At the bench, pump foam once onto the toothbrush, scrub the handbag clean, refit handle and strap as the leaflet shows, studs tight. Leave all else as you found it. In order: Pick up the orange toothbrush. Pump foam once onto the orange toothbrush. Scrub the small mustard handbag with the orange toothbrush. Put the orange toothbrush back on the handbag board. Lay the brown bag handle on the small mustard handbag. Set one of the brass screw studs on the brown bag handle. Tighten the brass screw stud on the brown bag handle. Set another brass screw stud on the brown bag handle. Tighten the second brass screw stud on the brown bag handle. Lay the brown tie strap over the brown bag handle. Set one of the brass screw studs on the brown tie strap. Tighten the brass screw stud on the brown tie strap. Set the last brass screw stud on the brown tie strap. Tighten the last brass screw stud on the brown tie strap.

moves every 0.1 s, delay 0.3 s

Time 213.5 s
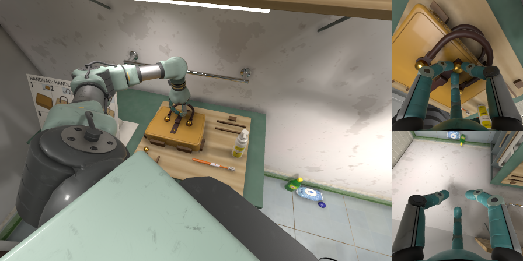C553 R629568267531579553424487564037t500473647i523513646m477513646e629556178 L480650395500600500552500586016t500516646i516496646m491489645e425578354 E542553

L500502499500513500500t500496499i494491501m500506499
Li494491500m501507498
Lt500497499m502508498
Li494494499m503509497
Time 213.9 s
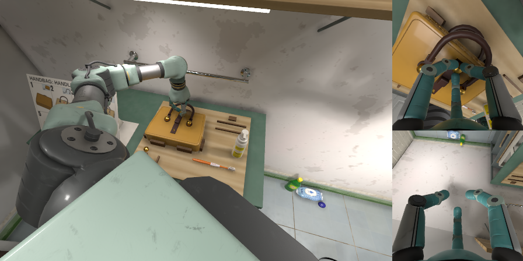C553 R629568267531579553424487564037t500473647i523513646m477513646e629556178 L480650395500600500562500579014t500514645i514500645m488488646e425578354 E542553

hold
Lm503509497
Lt500497499i497498500m503506498
L500500498t500499500i499499500m501502500
L500498499500498500500t500501500i501500500m500499500
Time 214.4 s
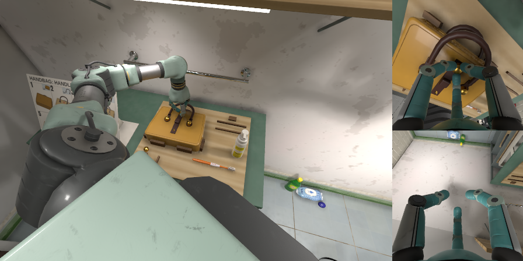C553 R629568267531579553424487564037t500473647i523513646m477513646e629556178 L480650395500600501565500576014t500514645i513497645m486489646e425578354 E542553

L500495499500493500500t500502500i502498500m498499500
L500493499500486500500t500503500i503497500m497499500
L500493498500472499500t500504500i504497500m496498500
L500495498500458499500t500504500i504496501m497499500
L500498498500447500500t500504500i503495501m497500500
L500499498500441500500i502495501
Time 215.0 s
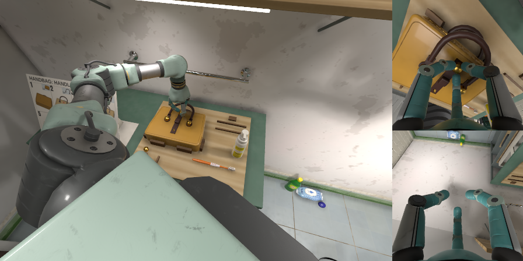C553 R629567267531579553424487564037t500473647i523513646m477513646e629556178 L480649395500600500555500583021t500518646i516495645m484488646e424577353 E542553

L500499498500439500500t500502501m498501501
L500499499500441500500i501498501
L499499499500450500500t500501501
L499499499500461500500i500499501
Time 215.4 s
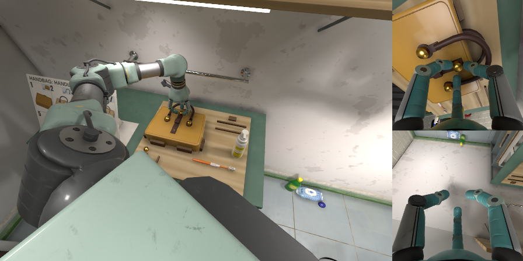C553 R629567267531579553424487564037t500473647i523513646m477513646e629556178 L480649395500600500499500600028t500522646i519490646m481488646e424576354 E542553

L499499498500475500500i500499500
hold
hold
L500499499
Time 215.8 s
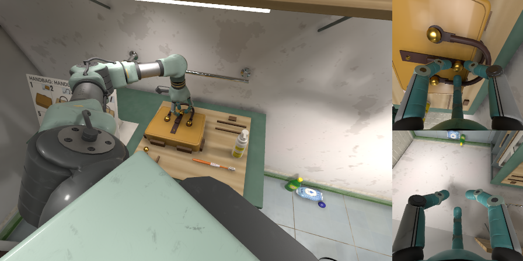C553 R629567267531579553424487564037t500473647i523513646m477513646e629556178 L480649394500600500452500588030t500523647i520489647m480488647e424575354 E542553

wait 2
L500500500500501500500
L499501500
L499503500500501499500
L499504500
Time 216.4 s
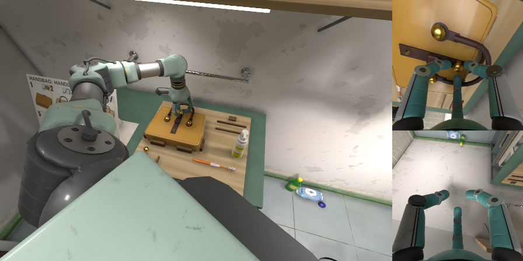C553 R629567267531579553424487564037t500473647i523513646m477513646e629556178 L480649394500600500448500586030t500523647i520489647m480488647e424575354 E542553

hold
L500502499
L500501499
hold
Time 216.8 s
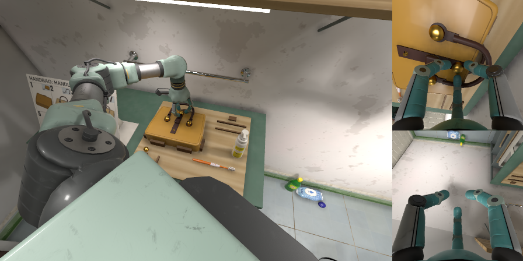C553 R629567267531579553424487564037t500473647i523513646m477513646e629556178 L480650395500600500449501586030t500523647i520489647m480488647e424576354 E542553

hold
hold
Lt500495500i497502500m504503500
Lt500494500i496502500m505503500
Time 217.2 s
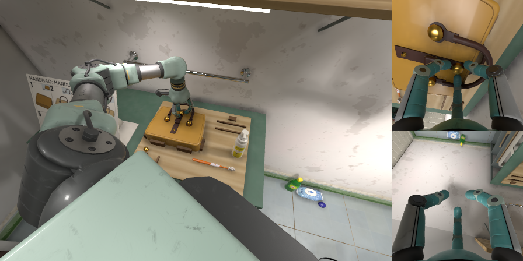C553 R629567267531579553424487564037t500473647i523513646m477513646e629556178 L480651395500600500449501586030t500523647i520489647m480488647e424576354 E542553

Lt500494500i496502500m505503500
Lt500494500i496502500m505503500
Lt500499500i498501500m505503500
Lt500495497i494504497m507504496
Lt500490494i488507493m512508492
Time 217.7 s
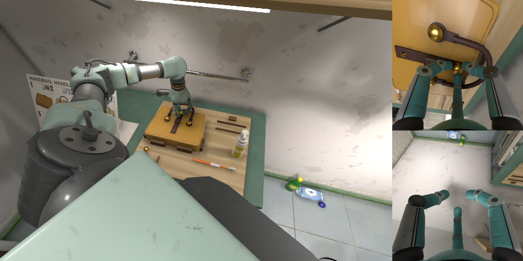C553 R629567267531579553424487564037t500473647i523513646m477513646e629556178 L480651395500600500449501586021t500517647i517490647m484491647e424576354 E542553

hold
Lm511507494
Lt500491496m511506494
hold
Lm512506494
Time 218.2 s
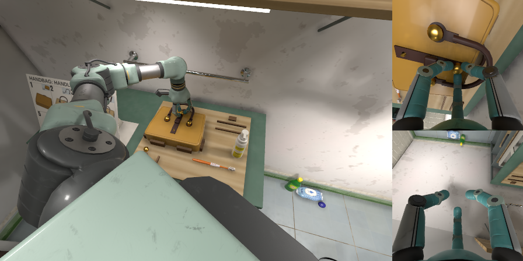C553 R629567267531579553424487564037t500473647i523513646m477513646e628556178 L480651395500600500449501586018t500516646i516491646m486492646e424577354 E542553

hold
Lt500490496i488507494m512507493
Lm513507493
L499498499500505500500i487507493
L499498499500513500500t500489495
L499498499500521500500i486508493m514508492
L500498499501526500500
L500498499501528500500i488510493
L500498499501529500500m516507491
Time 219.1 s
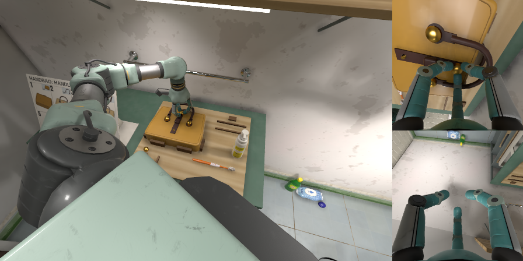C553 R629567267531579553424487564037t500473647i523513646m477513646e628556177 L480651395500600500455501590017t500516646i515490646m485492647e424577354 E542553

L500498499500529500500t500488494i488513492m519506490
L500498499500529500500i489514492
L500498499500526500500i489515491m520503490
L500498499500521500500i490516491
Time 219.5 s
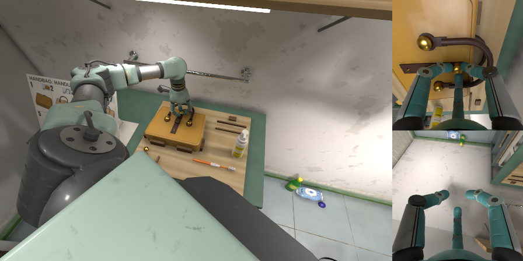C553 R629567267531579553424487564037t500473647i523513646m477513646e629556178 L480651395500600500484500599017t500516646i513488646m484494646e424577354 E542553

L500497499500515500500
L499497499500511500500i490518491m520500491
L499497499500510500500
L499497499500510500500i491520491m520498491
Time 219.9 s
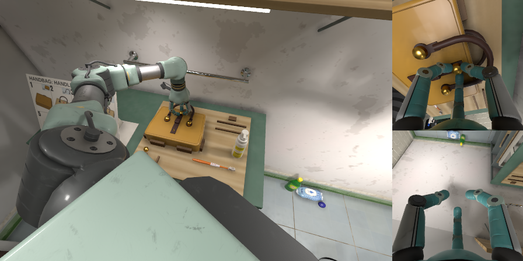C553 R629568267531579553424487564037t500473647i523513646m477513646e628556177 L480651395500600500513500599017t500515646i513487646m485496646e425578353 E542553

L499497499500509500500m520497492
hold
L500498499500499500500i492521491m520495492
hold
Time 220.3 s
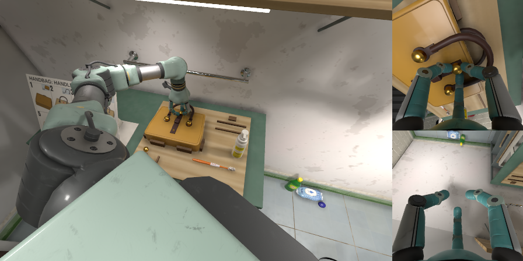C553 R629567267531579553424487564037t500473647i523513646m477513646e628556177 L480651395500600500522500598016t500515646i513487646m485497645e425578353 E542553

hold
hold
hold
L499498499t499489495i492518493m515500494
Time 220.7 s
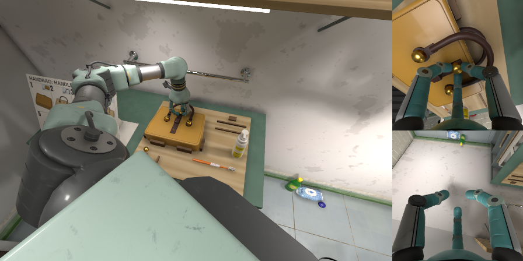C553 R629567267531579553424487564037t500473647i523513646m477513646e628556177 L481651395500600499522501598016t500516646i514488646m487493646e425578353 E542553

Lt500495498i496506498m506500498
Lt500501500i501500500m499500500
Lt500502500i502499500m499499500
Lt500503500i503499500m498498500
Lt500503500i503499500m498498500
hold
Lt500502500i501501500m498498500
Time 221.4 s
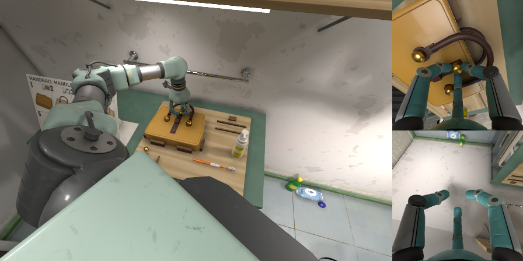C553 R629568267531579553424487564037t500473647i523513646m477513646e628556178 L480651395500600500522500598020t500518647i515486646m485493646e425578353 E542553

Lt500502500i501502500m498498500
Li501503500m498498500
Li501502500m498499500
L499489498500499500500
L498477497500497500500i501501500
L490467490500481500500
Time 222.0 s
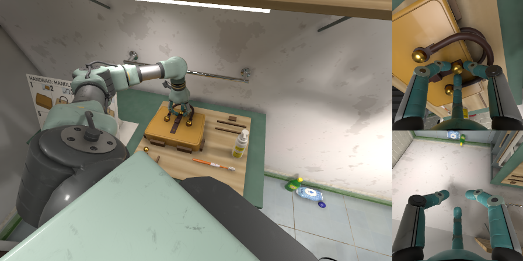C553 R629567267531579553424487564037t500473647i523513646m477513646e629556178 L480651395500600499522501598027t500522647i518488646m482489646e425578353 E542553

L481466480501461500500
L471475470500442500500
L467486465500432500500
L464497462499427500500
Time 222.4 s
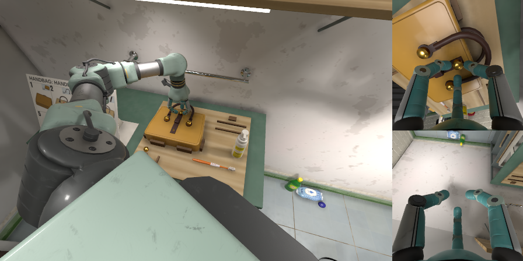C553 R629568267531579553424487564037t500473647i523513646m477513646e628556177 L479645393500600500513500599028t500522647i519489646m481489646e421573353 E542553

L465503463500426500500
L465506462500425500500
L465508463500425500500
L464509462499425500500
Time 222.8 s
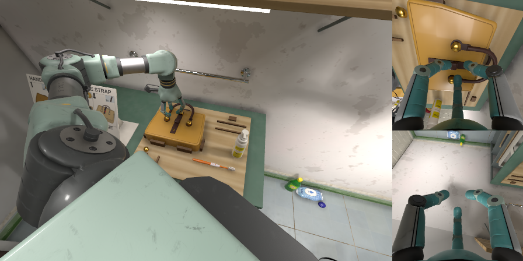C553 R629567267531579553424487564037t500473647i523513646m477513646e629556178 L471640385500600500453500588028t500522647i519489646m481489646e411566349 E542553

L464510462499425500500
L464512462500426500500
L465513463500426500500
L466518464500429500500
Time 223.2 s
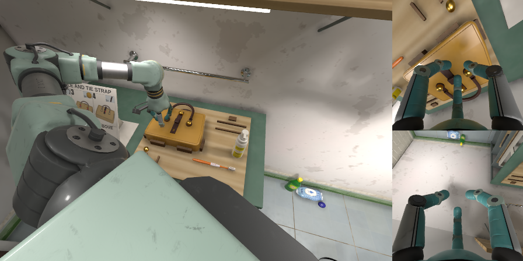C553 R629567267531579553424487564037t500473647i523513646m477513646e629556178 L458644372500600500401500517028t500522647i519489646m481489646e399556342 E542553

L468523466500433500500
L474528472500446500500
L481530480500460500500
L489524488500477499500
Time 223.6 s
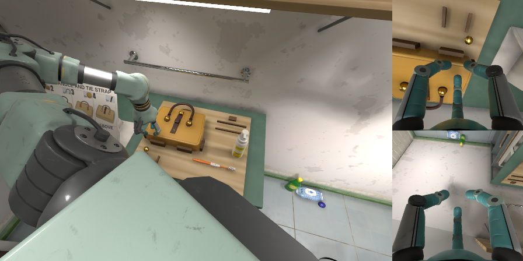C553 R629567267531579553424487564037t500473647i523513646m477513646e629556178 L447649361499600500419500441028t500522647i519489646m481489646e394548337 E542553

hold
L498505497500496500500
hold
hold
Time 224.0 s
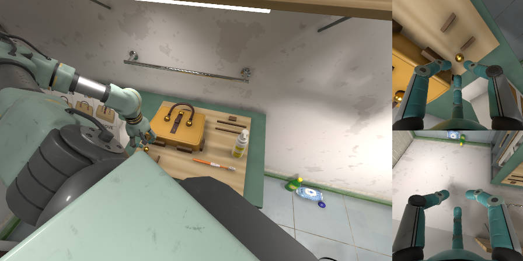C553 R630568267531579553424487564037t500473647i523513646m477513646e629556178 L441658355500600500451500413028t500522647i519489646m481489646e394549337 E542553

hold
hold
L499505498
L499512497501500499500
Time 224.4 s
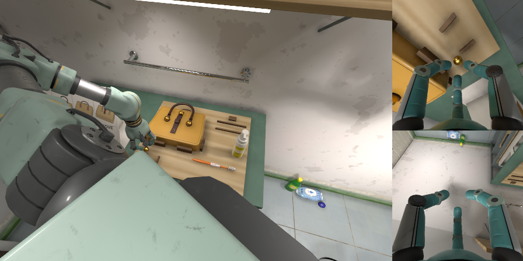C553 R629567267531579553424487564037t500473647i523513646m477513646e629556178 L441658354500600500453499412028t500522647i519489646m481489646e394550337 E542553

L499517496
L499518497
L500516498
L499513499
L500509498
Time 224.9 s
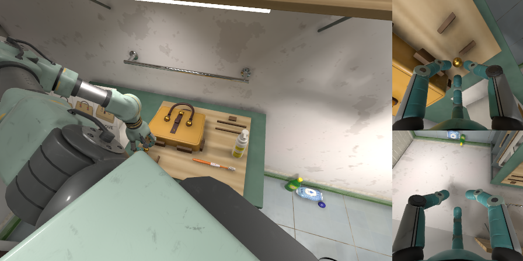C553 R629567267531579553424487564037t500473647i523513646m477513646e629556178 L441661354500600500453500412028t500522647i519489646m481489646e395551338 E542553

hold
hold
hold
hold
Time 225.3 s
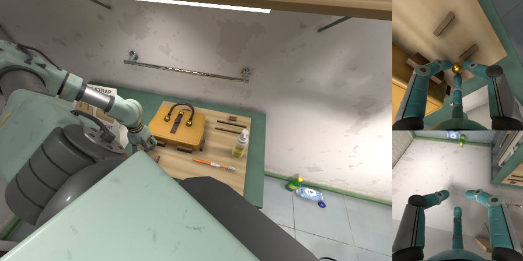C553 R629567267531579553424487564037t500473647i523513646m477513646e629556178 L441666353501600500453500412028t500522647i519489646m481489646e396555338 E542553

Lt500495500i496502500m504502500
hold
Lt500494500m504502500
Lt500494500i496502500m504502500
Lt500495500i501500500m499500500
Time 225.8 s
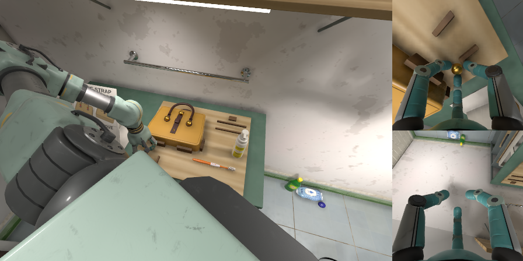C553 R629567267531579553424487564037t500473647i523513646m477513646e629556178 L441667353500600500453500412025t500520647i518490646m482490646e396555339 E542553

Lt500497498i496502498m504502498
Lt500494496i492505495m509505495
Li490505495m510506495
Li491505496m509505496
Li492504497
